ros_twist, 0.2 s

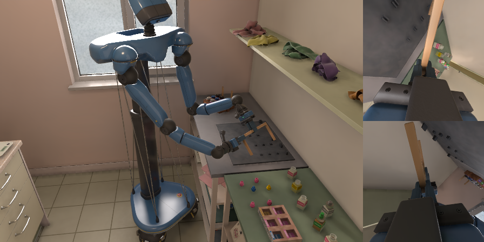R 571 229 1038, 9 100 -1, -70 6 -71, 13. L 581 353 1039, 71 -7 -70, 70 -6 71, 13. Base. Camera 1265 -988 1947, -61 61 -50, 71 70 -2

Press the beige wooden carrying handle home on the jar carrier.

right_twist: {linear: {x: 0.000, y: 0.000, z: 0.000}, angular: {x: 0.03, y: 0.00, z: 0.00}}
right_gripper: {position: 0.030}
left_twist: {linear: {x: 0.000, y: 0.000, z: 0.000}, angular: {x: 0.00, y: 0.00, z: 0.00}}
left_gripper: {position: 0.000}
cmd_vel: {linear: {x: 0.000, y: 0.000}, angular: {z: 0.00}}
